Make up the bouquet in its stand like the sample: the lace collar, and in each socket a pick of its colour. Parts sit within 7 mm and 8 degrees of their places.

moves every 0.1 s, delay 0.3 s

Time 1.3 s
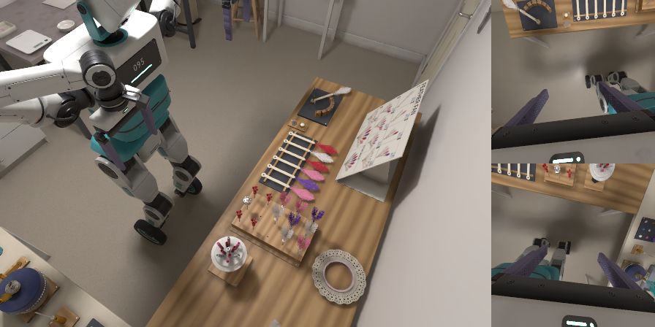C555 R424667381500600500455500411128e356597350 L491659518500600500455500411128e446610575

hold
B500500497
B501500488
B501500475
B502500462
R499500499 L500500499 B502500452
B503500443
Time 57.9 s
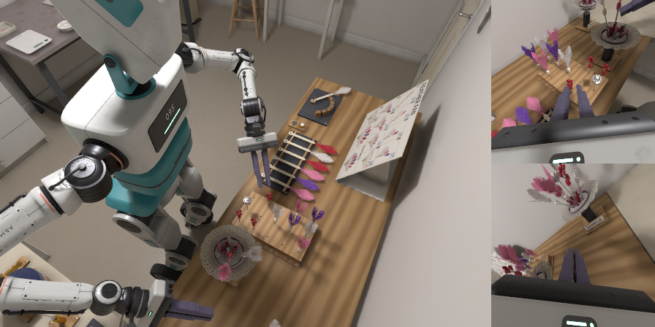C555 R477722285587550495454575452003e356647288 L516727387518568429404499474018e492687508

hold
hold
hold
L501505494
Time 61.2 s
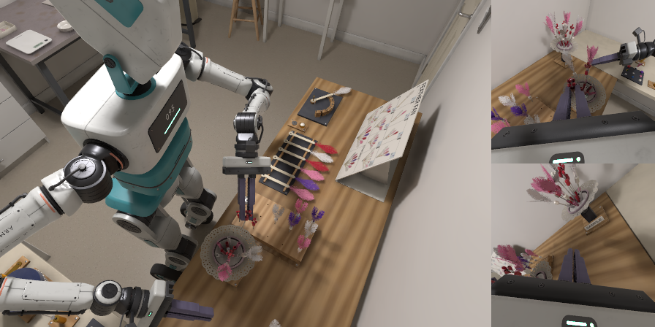C555 R477722285587550495454575452003e357647288 L498697338498561421404477485011e510687459

L500503492499500500500
hold
hold
hold
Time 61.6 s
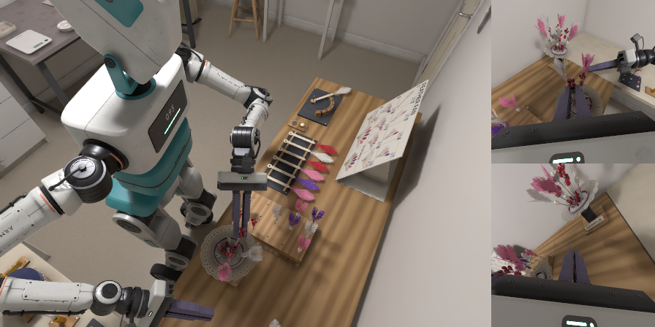C555 R478722285587550495454575452003e357647288 L496698330496560420404476486011e509688451

L500501500
L500503501
L500504501
L499505501
L499506500
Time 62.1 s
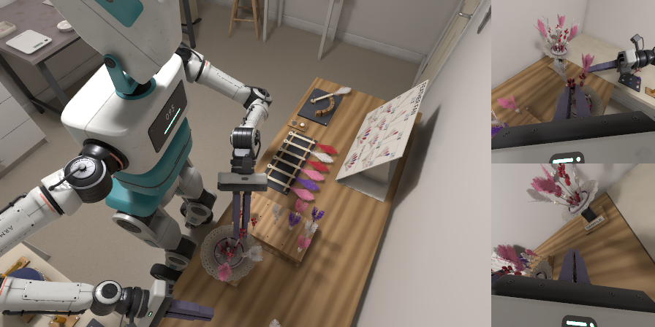C555 R478722285587550495454575452003e357647288 L496698330496560420404476486011e509688452

L499506500
L499505500
L498505500
L498505499
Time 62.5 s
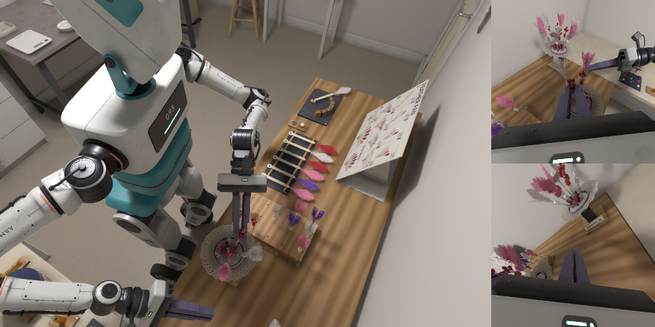C555 R478722285587550495454575452003e357647288 L496701330496560420404476487011e508690453

L499506499
L499506500
L499506500
L498505500
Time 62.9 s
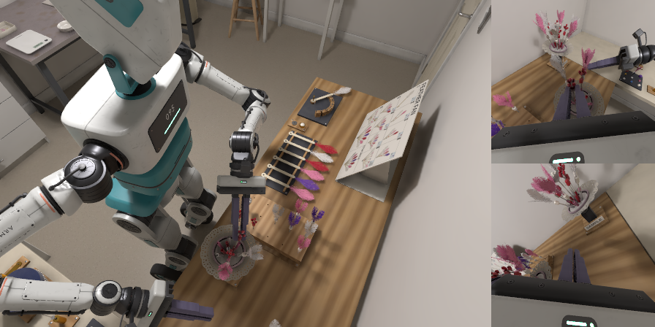C555 R478722285587550495454575452003e357647288 L495703330496560420404476486011e507691453

L499505500
L499505500
hold
L500501500
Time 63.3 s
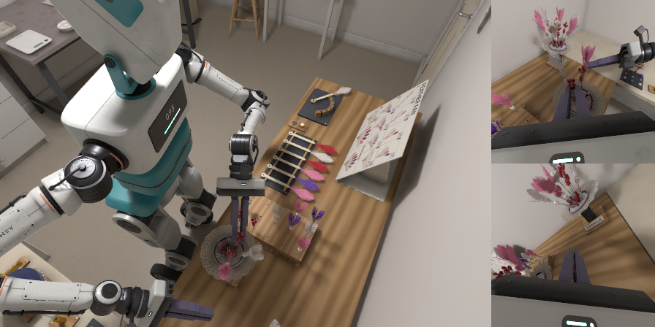C555 R478722285587550495454575452003e357647288 L494705330496560420404476486011e507692453

hold
hold
L500501500501500500510
L500501500501500500507
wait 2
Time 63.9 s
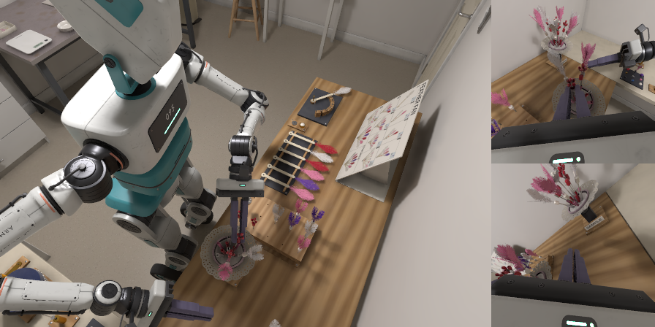C555 R477722285587550495454575452003e357647288 L494706330496560420404476487011e506693453

hold
hold
L500497503
L500493509
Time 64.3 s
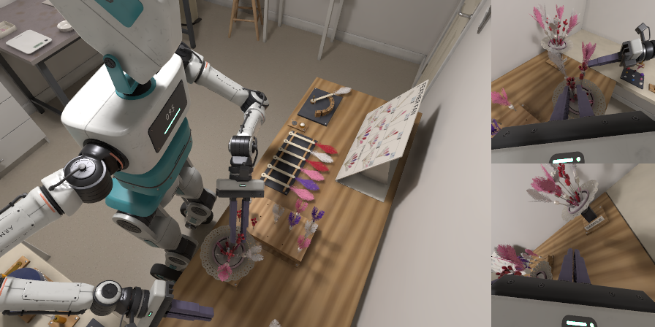C555 R478722285587550495454575452003e357647288 L494707330496560420404476486018e507693453

L501486519
L502478529
L507476537499501499500
L514480543499503497500
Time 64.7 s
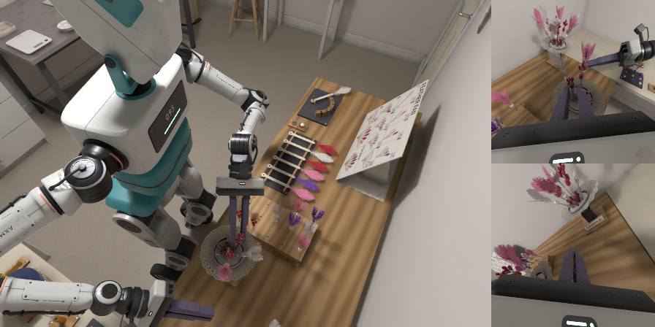C555 R478722285587550495454575452003e357647288 L494705332496560420404476486018e508691456

L523488545499505495500
L531497543499507493500
L535509538499509493500
L535521533499509493500
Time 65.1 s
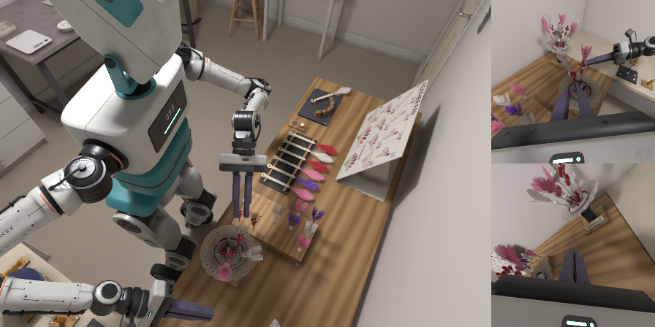C555 R478722285587550495454575452003e356647288 L499695349496559420403479489018e509687474

L533531528498508493500
L530539522499507493500
L526544516499506493500
L522547510499505494500e490511505
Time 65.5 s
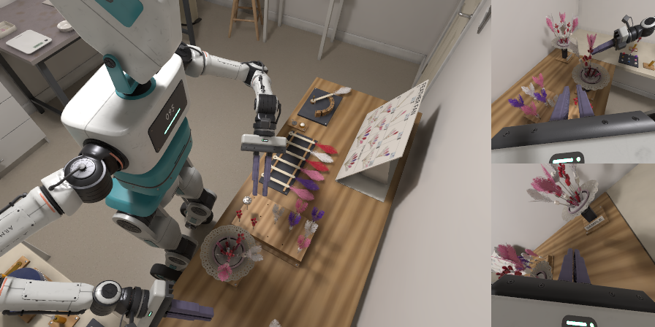C555 R478722285587550495454575452003e356647288 L513701365492558419401489502018e504686491

L517546503499504495500
L509542493
L503534488500501498500
L500523489
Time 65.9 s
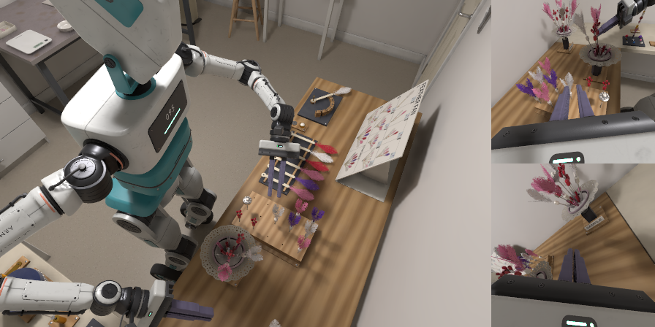C555 R478722285587550495454575452003e357647288 L524720371490557419401498511018e499692494

L499513493
L500505497
L500501499
hold
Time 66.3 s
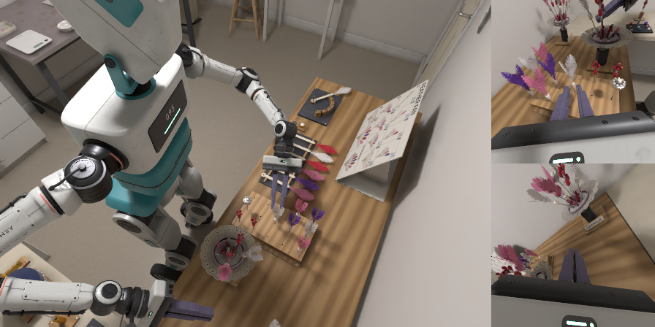C555 R478722285587550495454575452003e357647288 L526733367490557419401500513018e498697489

hold
L500502496
L499505492
L499507489
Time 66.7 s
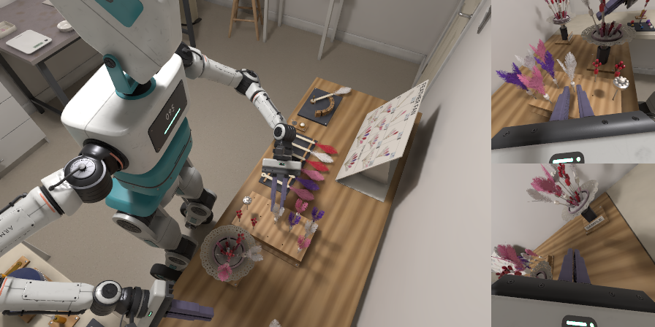C555 R478722285587550495454575452003e357647288 L526734367490557419401500512018e498697489

L498508487
L499508489500500501500
L499505492
L500503496
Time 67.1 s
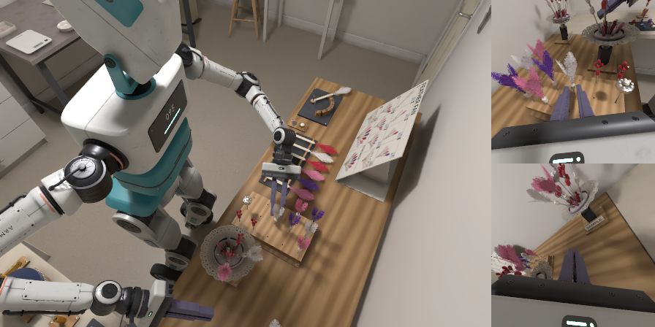C555 R478722285587550495454575452003e357647288 L525737362490557419401500512018e499698484

hold
hold
L500499500500500500491
hold
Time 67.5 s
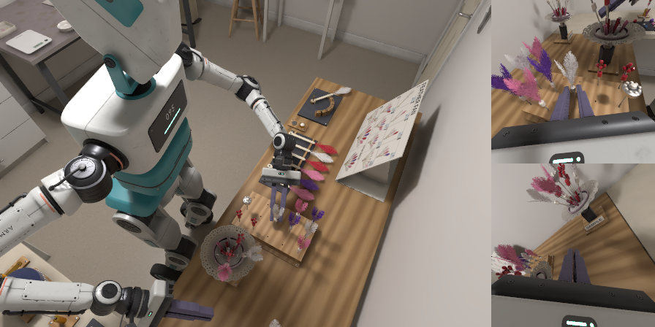C555 R478722285587550495454575452003e357647288 L525738360490557419401499512018e499699482

hold
L500500500
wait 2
L500499500500500500497
L500491500
